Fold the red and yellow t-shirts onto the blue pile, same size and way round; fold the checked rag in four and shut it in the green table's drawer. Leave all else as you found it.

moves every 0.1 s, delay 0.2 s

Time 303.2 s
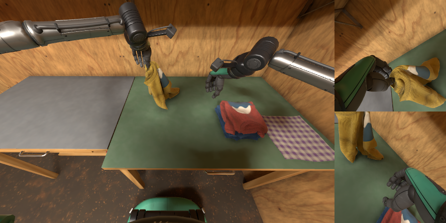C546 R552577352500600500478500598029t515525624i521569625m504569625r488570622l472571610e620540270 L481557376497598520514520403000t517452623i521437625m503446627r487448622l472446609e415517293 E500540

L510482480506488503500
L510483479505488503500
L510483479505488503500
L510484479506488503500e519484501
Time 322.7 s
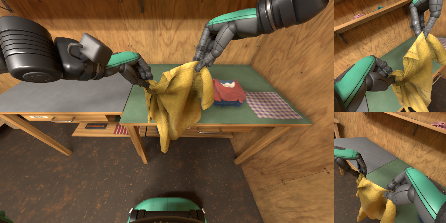C546 R524534326459591498462485591000t516540625i522552626m503547625r488547622l472549609e621532269 L487549326539590521468534412000t518451622i521436625m504450626r487448622l472446609e382522259 E500540

hold
hold
hold
hold
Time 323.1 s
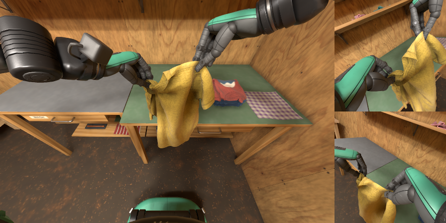C546 R524534326459591498462485591000t516540625i522552626m503547625r488547622l472549609e621532269 L487549326539590521468534412000t518451622i521436625m504450626r487448622l472446609e382522259 E500540

hold
hold
hold
hold
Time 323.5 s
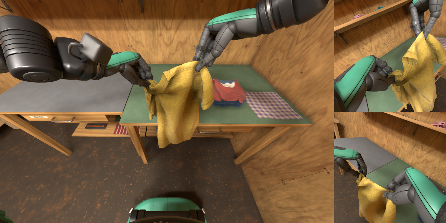C546 R524534326459591498462485591000t516540625i522552626m503547625r488547622l472549609e621532269 L487549326539590521468534412000t518451622i521436625m504450626r487448622l472446609e382522259 E500540

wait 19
L502502501500500499500
R501499501 L505505502499499498500
R503498501 L508509503498498496500
R504498502 L509512504497497495500
R504498502 L511514504497496494500
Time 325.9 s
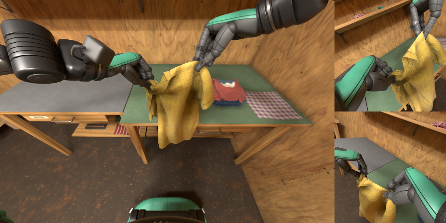C546 R524534326459591498462485591000t516540625i522552626m503547625r488547622l472549609e621532269 L488550327540589520469534411000t518451622i521436625m504450626r487448622l472446609e382522260 E500540

R504497502 L512515505497496493500
R505497502 L513515505497496493500
R505497502 L512515505497496494500
R504498502i497479490 L512515505497496494500
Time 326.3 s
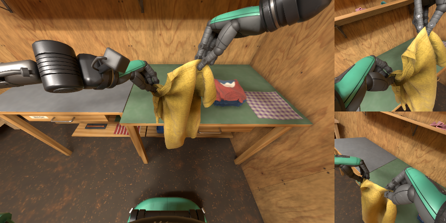C546 R525533327458591498462485591000t516540625i522552626m503547625r488547622l472549609e621532268 L492556328547587519476533409000t518451622i521436625m504450626r487448622l472446609e384524265 E500540

R504498502 L511515505497496493500
R504498502 L511514505497496494500
R504498501 L510512504498496495500
R503498501 L509510503498497495500
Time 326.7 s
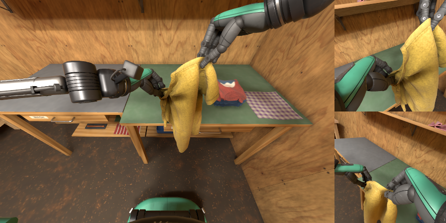C546 R527532328459591498462485591000t516540625i522553626m503547625r488547622l472549609e621532268 L498562331553583517484530406000t517451622i521436625m504450626r487448622l472446609e387527270 E500540

R502498501 L506508502498498496500
L503504501e502500503
hold
hold
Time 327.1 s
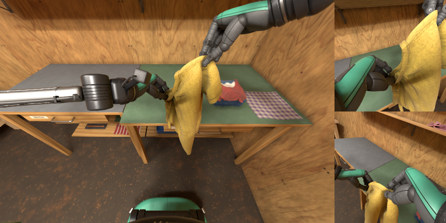C546 R528532329459591498462485591000t516540625i522553626m503547625r488547622l472549609e622532267 L501566332558579517490528405000t517450622i521436625m504450626r487448622l472446609e389530274 E500540

hold
hold
hold
R500499499 L500500500
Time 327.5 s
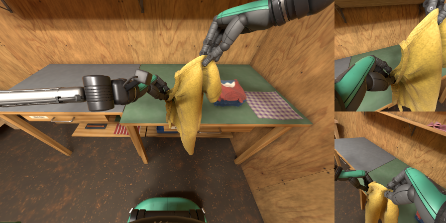C546 R528531329459591498462485591000t516540625i522553626m503547625r488547622l472549609e622532267 L502566332558579517490528404000t517450622i521436625m504450626r487448622l472446609e390530274 E500540

hold
hold
hold
hold
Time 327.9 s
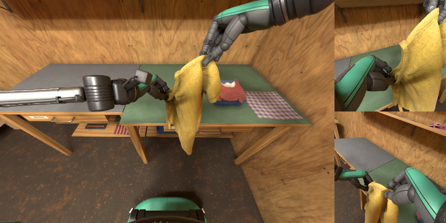C546 R528531328459591498462485591000t516540625i522553626m503547625r488547622l472549609e622532267 L502566332558579517490528404000t517450622i521436625m504450626r487448622l472446609e390530274 E500540

hold
Lt500486492i499510496m501502497r500495500l499496501
Lt498510500i499497499m500486500r500483501l498486501
Lt498531502i500486500m500475500r500473501l499477501
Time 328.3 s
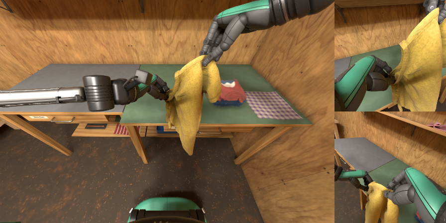C546 R528531328459591498462485591000t516540625i522553626m503547625r488547622l472549609e622532267 L502566332558579517490528404000t517450622i521436625m504450626r487448622l472446609e390530274 E500540

Lt498532503i500484500m500472500r501481500l501479500
Lt499528502i500487501m500482500l501487499
Lt499513500r500495499l501493498
Li500499500l501496499
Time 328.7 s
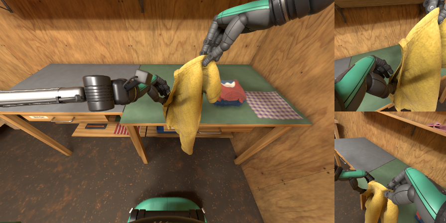C546 R528531328459591498462485591000t516540625i522553626m503547625r488547622l472549609e622532267 L502566332558579517490528404033t516474624i521425625m504427626r487424623l471425611e390530274 E500540

hold
hold
hold
hold
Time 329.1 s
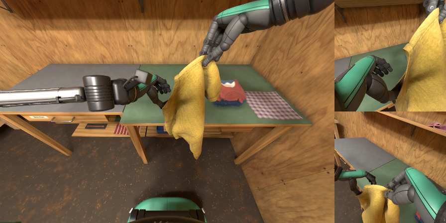C546 R528531328459591498462485591000t516540625i522553626m503547625r488547622l472549609e622532267 L502566332558579517490528404052t515486624i521420625m504419625r487419622l472417609e390530274 E500540

hold
hold
hold
hold
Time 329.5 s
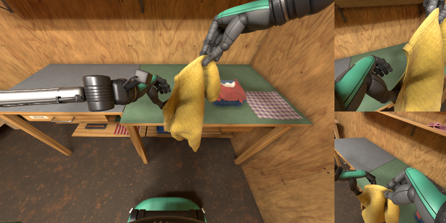C546 R528531328459591498462485591000t516540625i522553626m503547625r488547622l472549609e622532267 L502566332558579517490528404052t515487624i521420625m504419625r487419622l473417609e390530274 E500540

hold
hold
hold
hold
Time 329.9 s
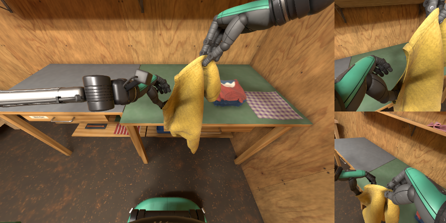C546 R528531328459591498462485591000t516540625i522553626m503547625r488547622l472549609e622532267 L502566332558579517490528404052t515487624i521420625m504419625r487419622l473417609e390530274 E500540

hold
L494502502499499498500
L488504505498497496500
L482508508497495493500
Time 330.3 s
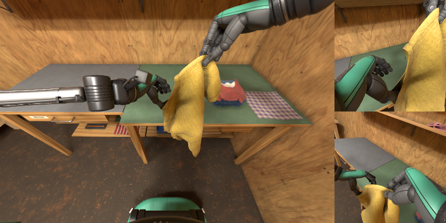C546 R528531328459591498462485591000t516540625i522553626m503547625r488547622l472549609e622532267 L502566332558579517490528404052t515487624i521420625m504419625r487419622l473417609e390530274 E500540

L480510508496495491500
L482514506495494489500
L486517504494493488500
L491520501494492488500
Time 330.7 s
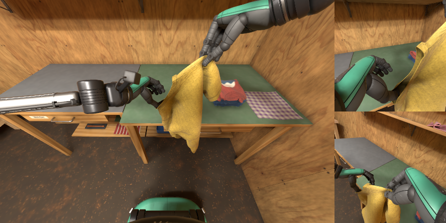C546 R528531328459591498462485591000t516540625i522553626m503547625r488547622l472549609e622532267 L496569335564575517498524403052t515487624i521420625m504419625r487419622l473417609e386533269 E500540

L493522500494492488500
L495525498494493488500
L495527497494493488500t497500500e499516493
L495528496494493488500t495500500e499516493
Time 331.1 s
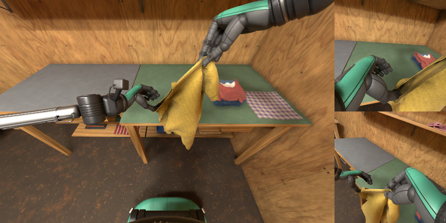C546 R528532328459591498462485591000t516541625i522553627m503547625r488547622l472549609e622532267 L492576336574564519511515402052t517487624i521420625m504419625r487419622l473417609e383540264 E500540

R501497500500500500500i497477490 L496527495495493489500t493500500e500517494
L497525495496494492500t491500500
L498520496497496494500t488499500
L498513498499498497500t486499499
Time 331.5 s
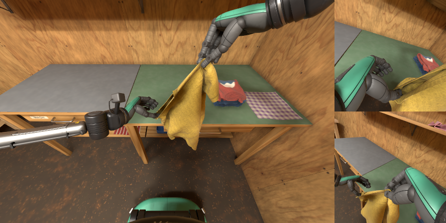C546 R528533328459591498462485591000t516542624i522554627m503547625r488547622l472549609e622532267 L491587335583552521523504403053t522487625i521420625m504419625r487419622l473417609e383546262 E500540

L497507499t484498499
Lt483498498
Lt482497498
Lt480497498
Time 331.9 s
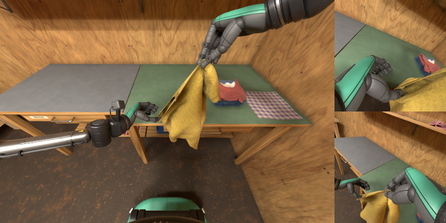C546 R528533328459591497461485591000t516541624i522554627m503547625r488547622l472549609e622532267 L491591333585548523527499404053t523488625i521420625m504419625r487419622l473417609e383550261 E500540

Lt480497498
Lt480497498
Lt480497498
Lt481496498
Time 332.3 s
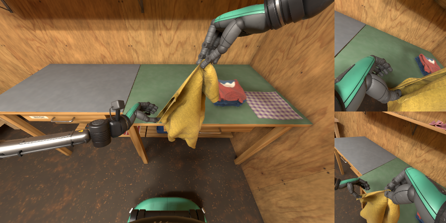C546 R528533328459591497461485591000t516541624i522554627m503547625r488547622l472549609e622532267 L491591333585548523527499404053t519487624i521420625m504419625r487419622l473417609e383550261 E500540

Lt481497497
Lt481497497
hold
hold
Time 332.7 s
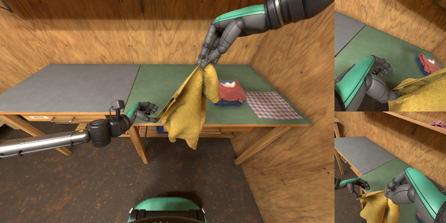C546 R528533328459591497461486591000t517541624i522554627m503547625r488547622l472549609e622532267 L491591333585548523527499404052t516486625i521420625m504419625r487419622l473417609e383549261 E500540

hold
hold
hold
hold
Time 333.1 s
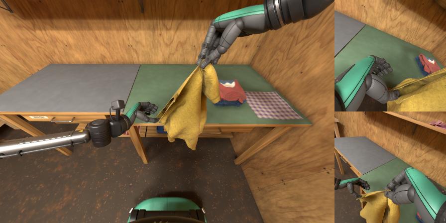C546 R528533328459591497461486591000t517541624i522554627m503547625r488547622l472549609e622532267 L491591333585548523527499404051t515486624i521420625m504419625r487419622l473417609e383549261 E500540

hold
hold
Lt483498497
hold
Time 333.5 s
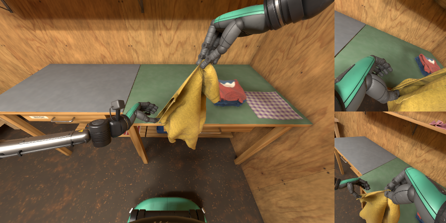C546 R528533328459591497461486591000t517541624i522554627m503547625r488547622l472549609e622532267 L491591333585548523527499404051t515486624i521420625m504419625r487419622l473417609e383549261 E500540

hold
hold
Lt483498498
hold
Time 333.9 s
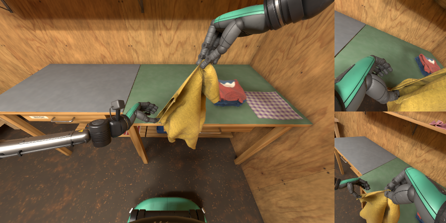C546 R528533328459591497461486591000t517541624i522554627m503547625r488547622l472549609e622532267 L491591333585548523527499404052t515486624i521420625m504419625r487419622l473417609e383549261 E500540

hold
L499503500
L502500501
L506495501
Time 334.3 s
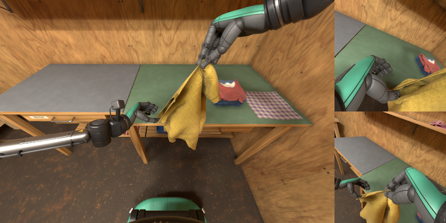C546 R528533328459591497461486591000t517541624i522554627m503547625r488547622l472549609e622532267 L491591333585548523527499404052t515487624i521420625m504419625r487419622l473417609e383549261 E500540

L510491501
L514488501
L516485502t488499498
L517484501t492499499
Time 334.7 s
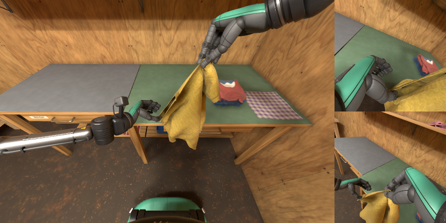C546 R528533328459591497461485591000t517541624i521553627m503547625r488547622l472549609e622532267 L495587334585548523527499404051t509486624i521420625m504419625r487419622l473417609e385549264 E500540

L518483501t495500499
L518483501t499500500e511495517
R501498500 L519482502t502501500e512494518
L518483502t504501501e512495517
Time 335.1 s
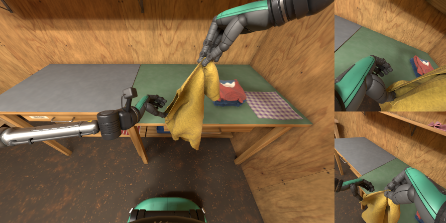C546 R528532328459591498462485591000t517541624i521553627m503547625r488547622l472549609e622532267 L502581334584548523527499404051t504485623i521420625m504419625r487419622l473417609e388549270 E500540

L517484501t506501501e512498515
L515486501t507501501e510497513
L512489501t507500500e509496511
L507493500t505500500
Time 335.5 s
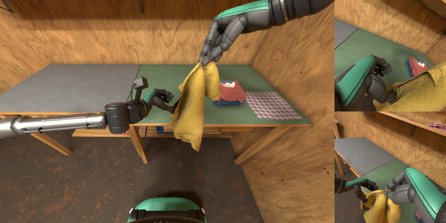C546 R529531329459591498462485591000t517541624i521553627m503547625r488547622l472549609e622532267 L509574335584548523527500404052t509487624i521420625m504419625r487419622l473417609e393548276 E500540

hold
hold
hold
hold
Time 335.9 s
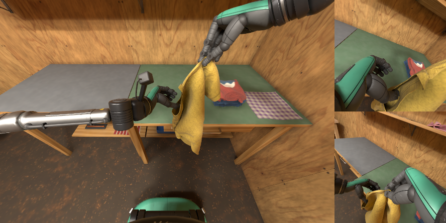C546 R529532329459591498462485591000t517541624i521553627m503547625r488547622l472549609e622532267 L511572335584548523527500404052t515487624i521420625m504419625r487419622l473417609e395546280 E500540

hold
hold
hold
hold
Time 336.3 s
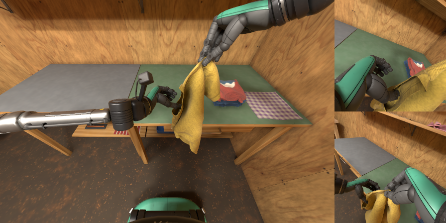C546 R529532329459591498462485591000t517541624i521553627m503547625r488547622l472549609e622532267 L511572335584548523526500404052t515487624i521420625m504419625r487419622l473417609e395546279 E500540

hold
hold
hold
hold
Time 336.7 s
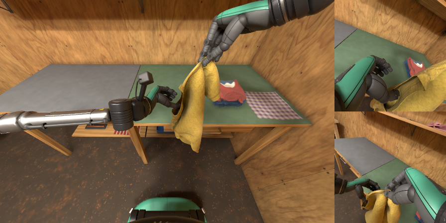C546 R529532329459591498462485591000t517541624i521553627m503547625r488547622l472549609e622532267 L511572335584548523526500404052t515487624i521420625m504419625r487419622l473417609e395546279 E500540

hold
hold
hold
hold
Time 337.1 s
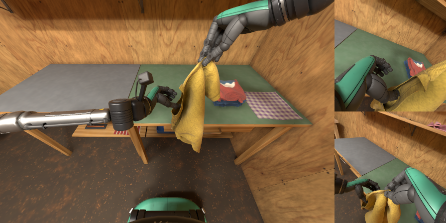C546 R529532329459591498462485591000t517541624i521553627m503547625r488547622l472549609e622532267 L511572335584548523526500404052t515487624i521420625m504419625r487419622l473417609e395546279 E500540

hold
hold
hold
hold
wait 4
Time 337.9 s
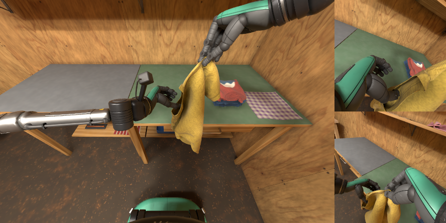C546 R529532329459591498462485591000t517541624i521553627m503547625r488547622l472549609e622532267 L511572335584548523526500404052t515487624i521420625m504419625r487419622l473417609e395546279 E500540

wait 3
L497494500
L493487501
L489482501
L485481501
L480485502
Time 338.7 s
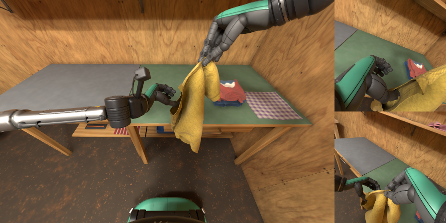C546 R529532329459591498462485591000t517541624i521553627m503547625r488547622l472549609e622532267 L510568335584548523527500404052t515487624i521420625m504419625r487419622l473417609e394545278 E500540

L477491503
L474499502
L472505502
L477511501
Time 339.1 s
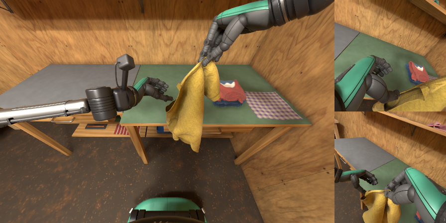C546 R529532329459591498462485591000t517541624i521553627m503547625r488547622l472549609e622532267 L501563336584548523527500404052t515487624i521420625m504419625r487419622l473417609e389541272 E500540

L485516500e493500487
L492522499
L495526499
L496530498
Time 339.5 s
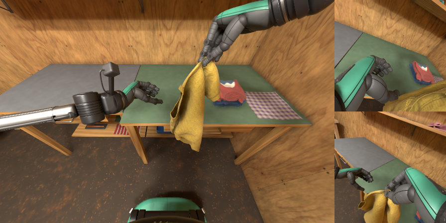C546 R529531329459591498462485591000t517541624i521553627m503547625r488547622l472549609e622532267 L493569337584548523526500404052t515487624i521420625m504419625r487419622l473417609e383541264 E500540

L497531497
L500530496
L503528497
L506526497
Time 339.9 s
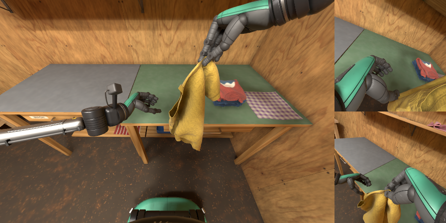C546 R529531329459591498462485591000t517541624i521553627m503547625r488547622l472549609e622532267 L492581336584548523526500404052t515487624i521420625m504419625r487419622l473417609e383545262 E500540

L508523497e506512506
L507519498e506509506
L506513498
L503507499
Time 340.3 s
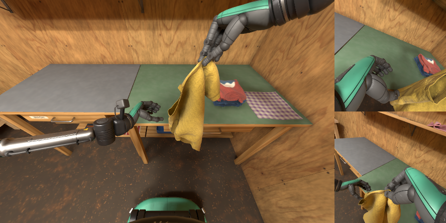C546 R529531329459591498462485591000t517541624i521553627m503547625r488547622l472549609e622532267 L494591335584548523526500404052t515487624i521420625m504419625r487419622l473417609e385551263 E500540

hold
L500500500
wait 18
L501500494500498499500t500499500i500501500m500501500r500501500
L501499488500495499500t500495500i500505500m500505500r500505500l500504500
